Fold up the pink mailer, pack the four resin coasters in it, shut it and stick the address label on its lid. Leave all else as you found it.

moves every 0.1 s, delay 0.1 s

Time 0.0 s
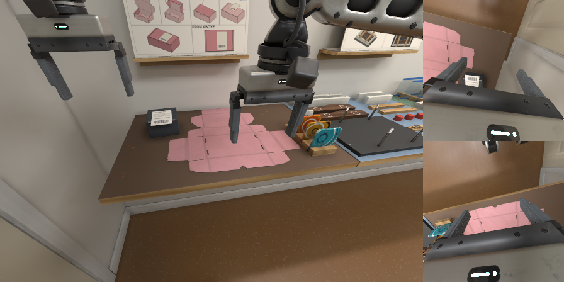C536 R526549318500600500401500483110e594505297 L442532331500600500401500483110e408490269 E491536

hold
R500498500 L500498500
R500493500e500493500 L500493500e500493500
R500485500e500484500 L500485500e500484500
R500478500e500479500 L500479500e500479500
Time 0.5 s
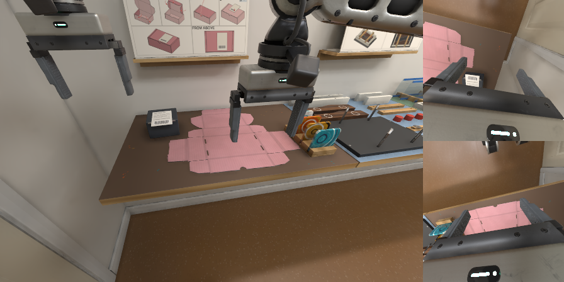C536 R526548318500600500401500483110e594506297 L442532331500600500401500483110e408491269 E491537

R500474500e499477500 L500474500e501478500
R500475500e499477500 L500474500e501478500
R500478500e500478500 L500477500e500478500
R500478500e500478500 L500479500e500478500
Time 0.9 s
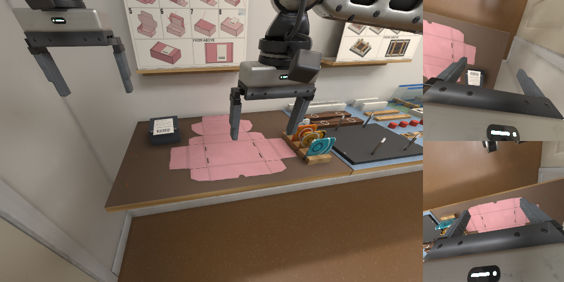C536 R526547318500600500401500483110e594505297 L442531331500600500401500483110e408491269 E491536

R500477500e500478500 L500478500e500478500
R500479500e500479500 L500479500e500478500
R500480500e500479500 L500479500e500479500
R500480500e500479500 L500480500e500479500
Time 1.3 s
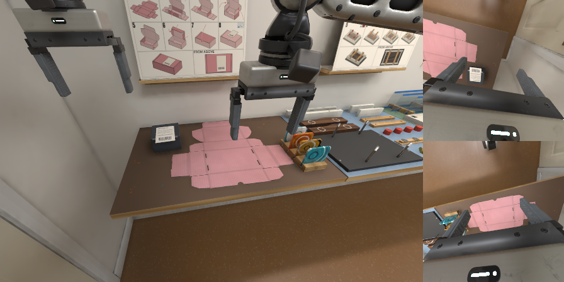C536 R526547318500600500401500483110e594505297 L442531331500600500401500483110e409491269 E491536

R500479500e500479500 L500480500e500479500
R500481500e500480500 L500482500e499480500
R500487500e501482501 L500486500e498482500
R500494500
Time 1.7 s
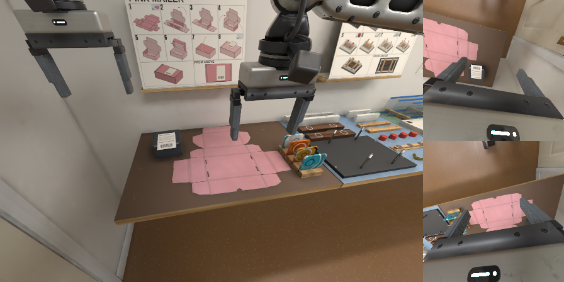C536 R526548318500600500401500483110e594505297 L442531331500600500401500483110e408491269 E491536

hold
hold
hold
hold
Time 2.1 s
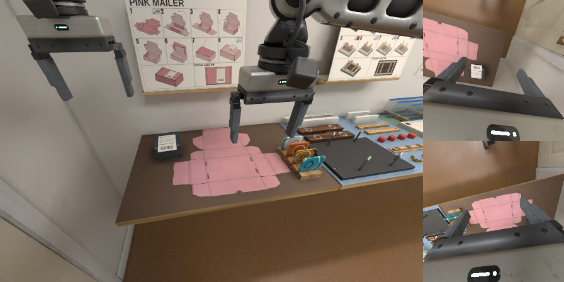C536 R526549318500600500401500483110e594505297 L442533331500600500401500483110e408490269 E491536

hold
B499500495
B497500485
B495500473
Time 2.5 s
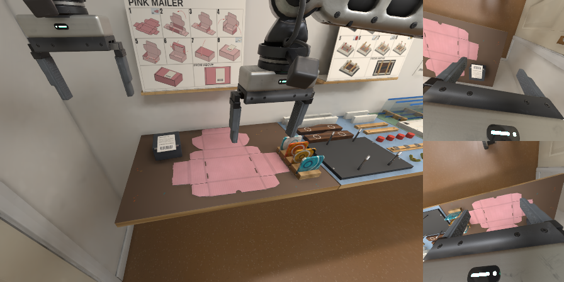C536 R526549318500600500401500483110e594505298 L442533331500600500401500483110e408490268 E491536

B492500462
L501499500 B490500452
R501500499 L501499500 B488501443
B487501435
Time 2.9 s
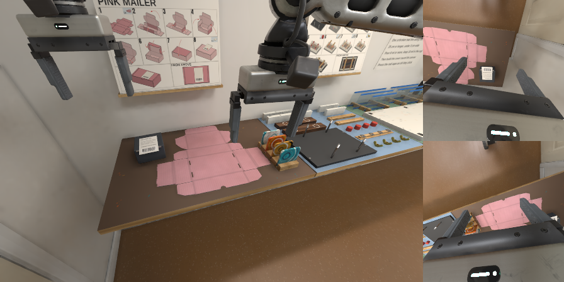C536 R526549318500600500401500483110e594505297 L442532331500600500401500483110e408490269 E491536

L501500500 B486501429
B485501425
R501500500 B484501422
L500500500 B484501421
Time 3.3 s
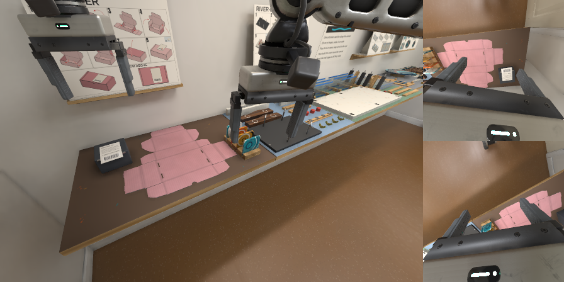C536 R526549318500600500401500483110e592505301 L442532331500600500401500483110e407490267 E491536

B484501421
B484501423
B485501428
B487501434
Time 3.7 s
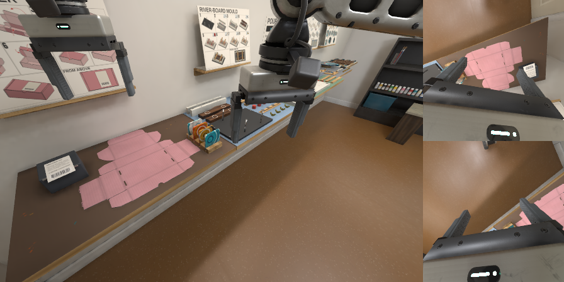C536 R526549318500600500401500483110e592505300 L442532331500600500401500483110e407490267 E491536

B488501441
L499500500 B490501450
R499500500 B492500460
B494500471
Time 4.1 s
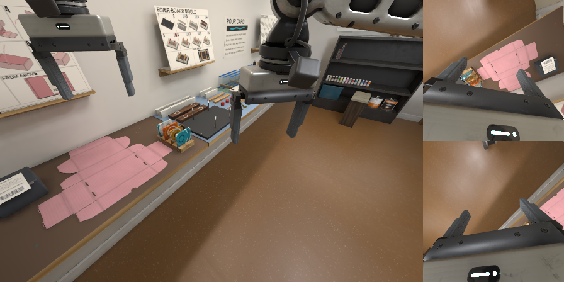C536 R526549318500600500401500483110e593505299 L442532331500600500401500483110e407490268 E491536

R499500501 B496500482
L499500500 B500500493
R498500500 L498500500 B507500500
R499500501 B518500503
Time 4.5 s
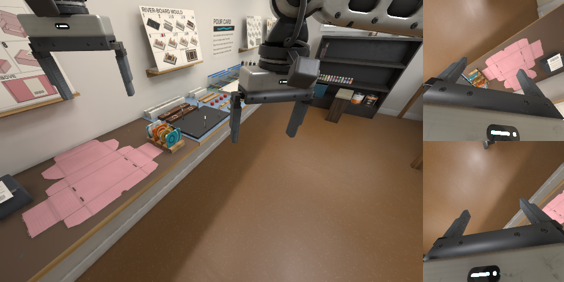C536 R526549318500600500401500483110e594505298 L442532331500600500401500483110e408490269 E491536

B530500505
B541500507
B550500508
B557501509
